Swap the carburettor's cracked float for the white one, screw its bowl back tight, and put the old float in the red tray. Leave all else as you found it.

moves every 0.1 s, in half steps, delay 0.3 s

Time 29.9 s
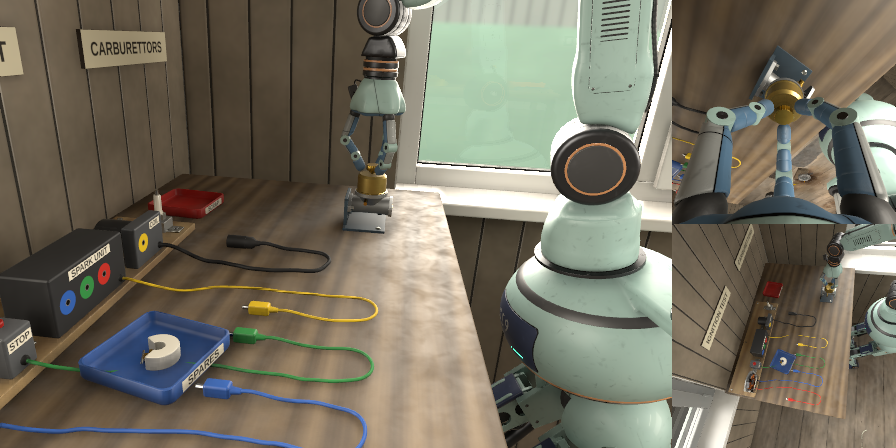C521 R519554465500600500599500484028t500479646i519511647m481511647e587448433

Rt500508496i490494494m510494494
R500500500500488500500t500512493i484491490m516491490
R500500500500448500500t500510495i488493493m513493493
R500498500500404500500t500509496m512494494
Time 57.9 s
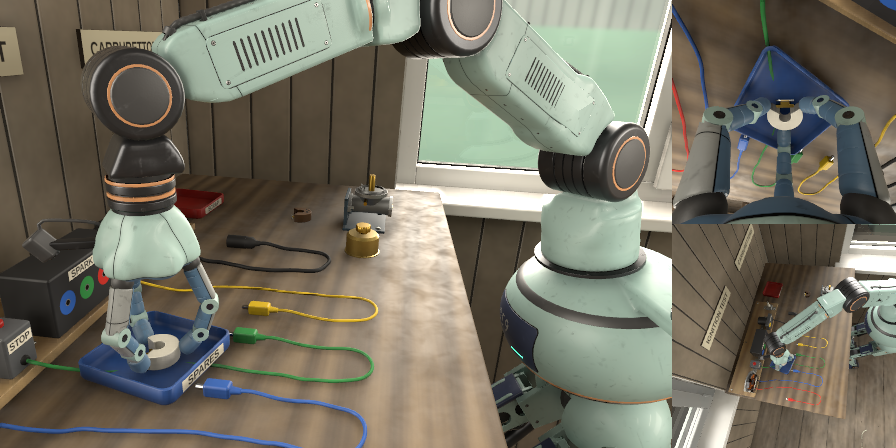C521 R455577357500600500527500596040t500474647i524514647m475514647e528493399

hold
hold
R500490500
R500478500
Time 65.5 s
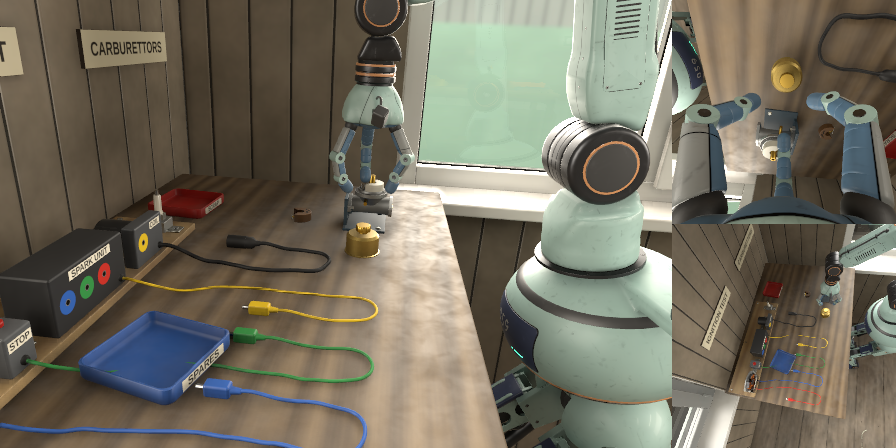C521 R514555436500600500408500538060t500462646i533519646m467519646e589448434

R500524498500404502500
R500514500500440500500
R500506500500476500500
hold
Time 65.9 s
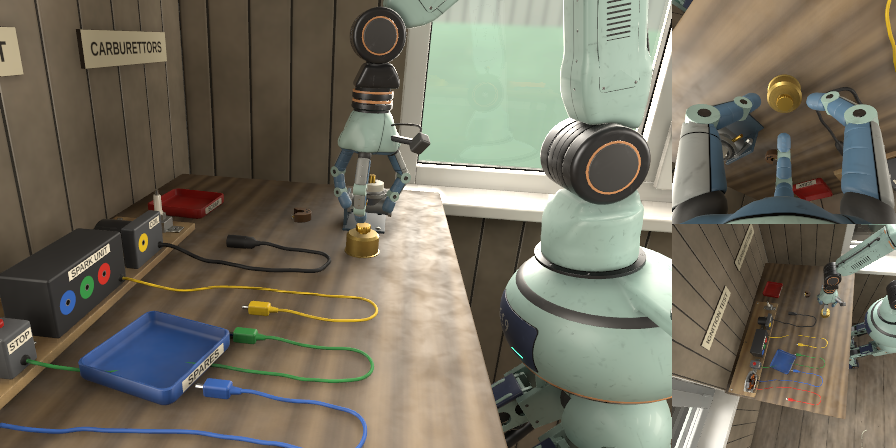C521 R513564432500600500411500454060t500462646i533519646m467519646e583449434

hold
hold
R498512500
R498526498
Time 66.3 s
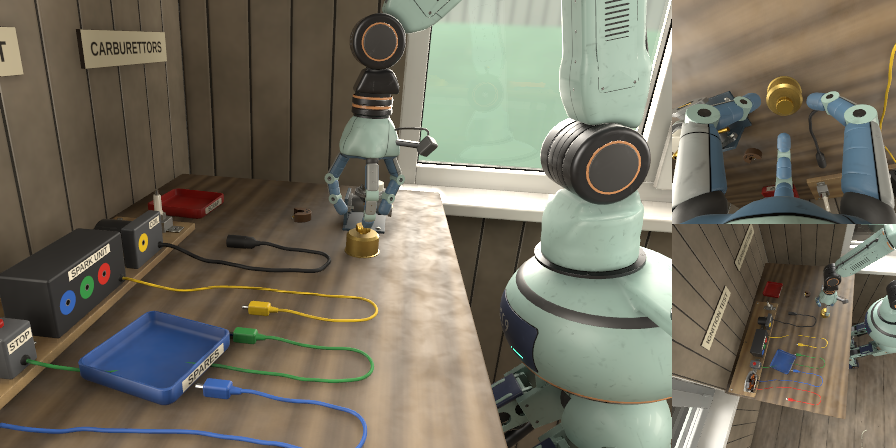C521 R513565432500600500417500445060t500462646i533519646m467519646e582449434

R498536498
R500540500
R500534500
R502526500
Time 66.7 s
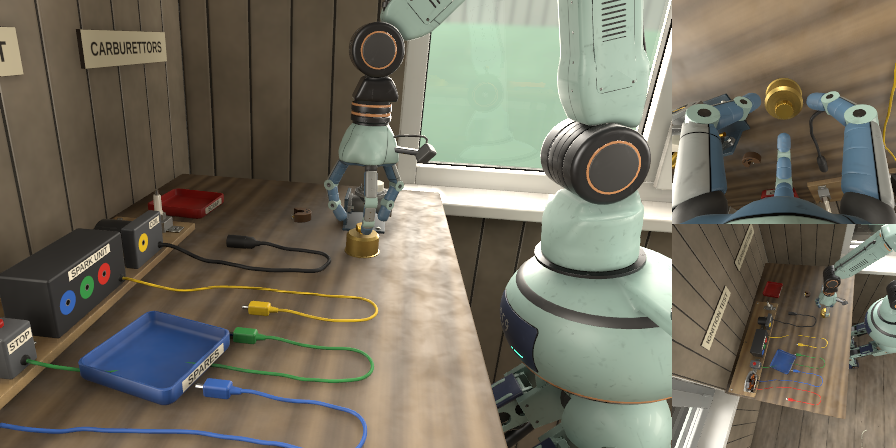C521 R513570432500600500416500445060t500462646i533519646m467519646e578449434

R500516500
R500510500
hold
hold
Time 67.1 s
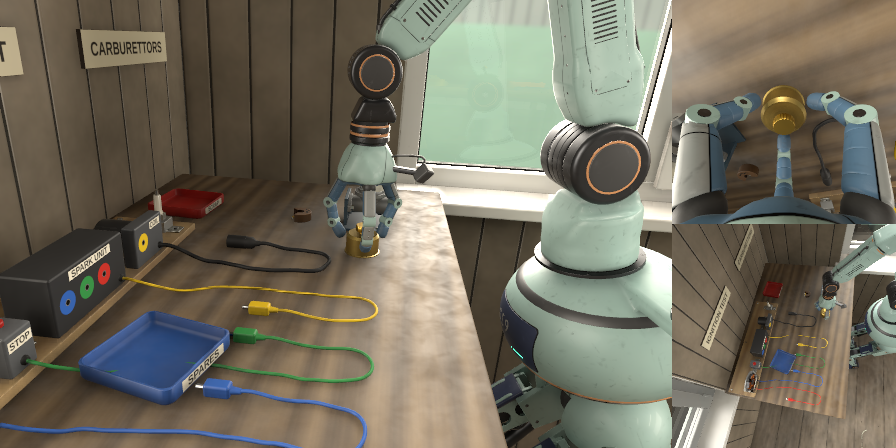C521 R513575432500600500416500445060t500462646i533519646m467519646e575450434

Rt500504500i496498500m504498500
hold
Rt500504500i496498500
Rt500504500i496498500m503498500
Rt500504500i496498500m503498500
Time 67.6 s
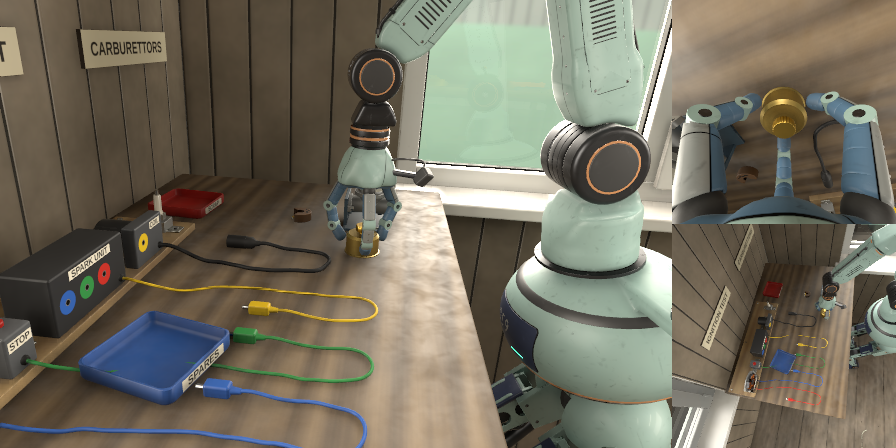C521 R513576432500600500416500445057t500464646i531518646m468518646e574451434

Rt500499500i501500500m500500501
Rt500504499i494496498m506497499
Rt500510497i488492495m512493496
Rt500514495i483490493m517490493
R500502500t500513496
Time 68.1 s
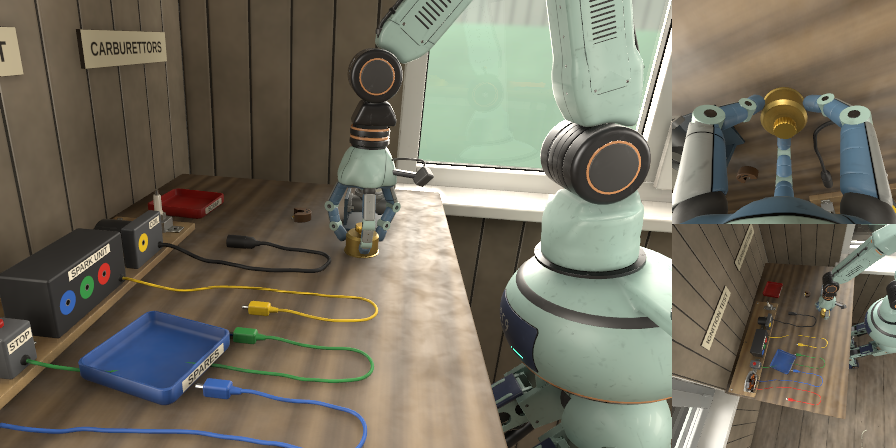C521 R513576432500600500416500445052t500466647i529517647m470517647e574451434

R500504500i484491494m515491494
R500504500
hold
hold
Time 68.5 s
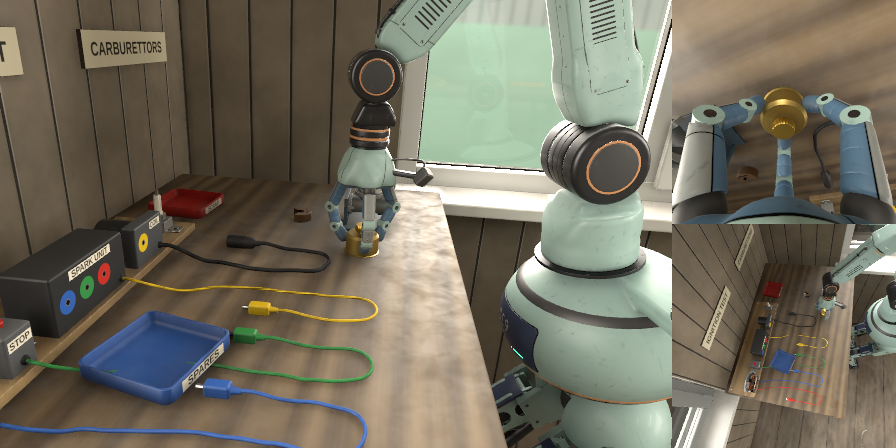C521 R513576432500600500416500445048t500468646i528516646m472516646e574451434

R500490500
R500474500500494500500
R500452500500466500500
R500434502500434500500
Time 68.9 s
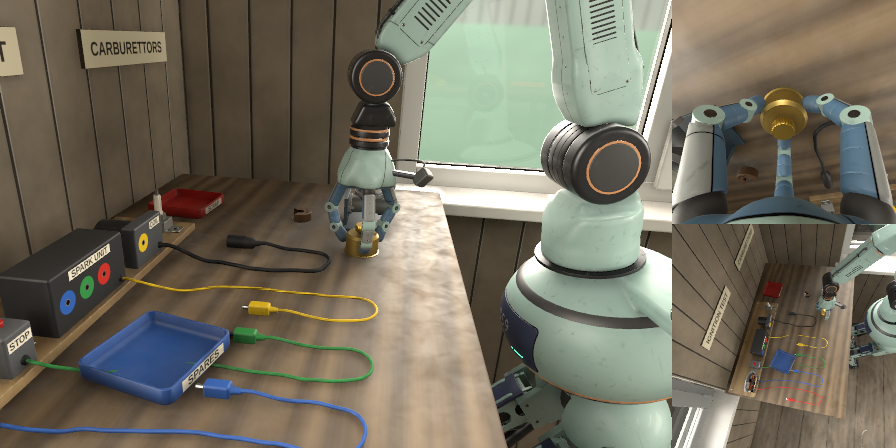C521 R513576432500600500416500445048t500468646i528516646m472516646e574451434

R500416504500418500500
R503404510500416500500
R507410534500416500500
R511426561500416500500
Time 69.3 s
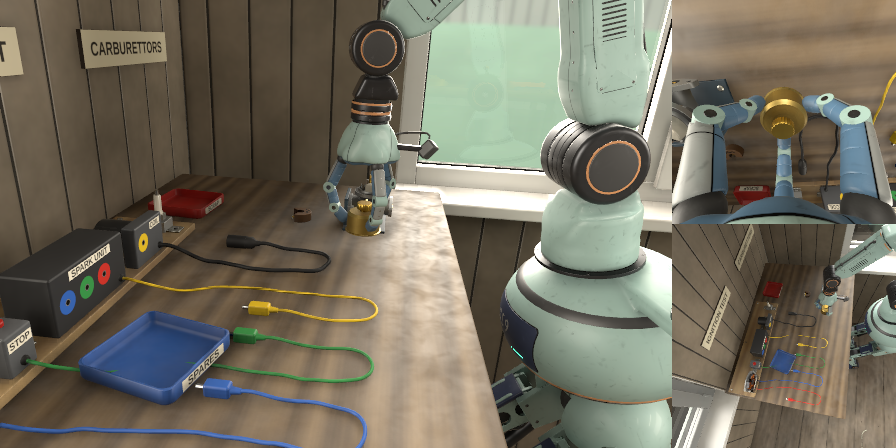C521 R513565432500600500439500421048t500468646i528516646m472516646e581449434

R513454583502416500500
R516480597502416500500
R516500597502416500500
R515510587502418500500
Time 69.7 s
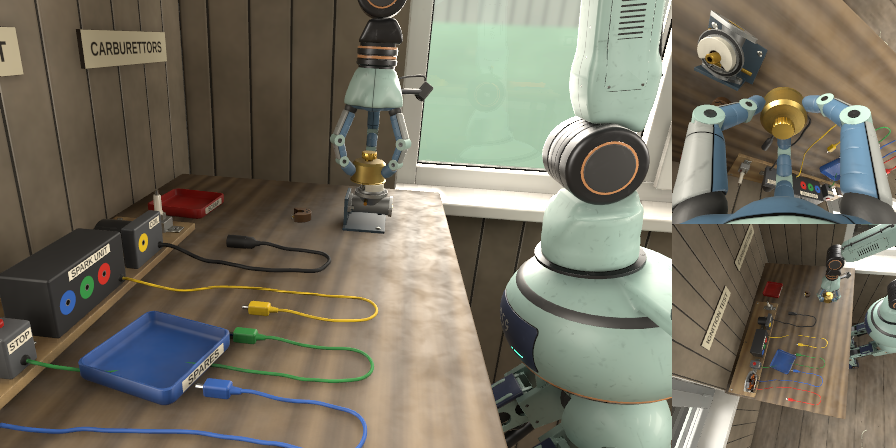C521 R515547442499600499497499400048t500468646i528516646m472516646e593447434

R511518567502416500500
R507524542502420500500
R504526520504450500500
R500524506
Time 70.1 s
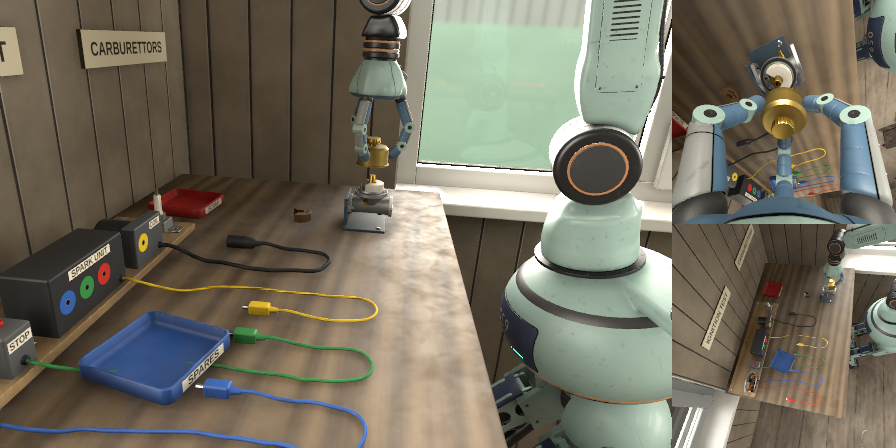C521 R518547461500600499555499417048t500468646i528516646m472516646e592447431

R500526500
R500530500500500500500
R500526500
R500516500
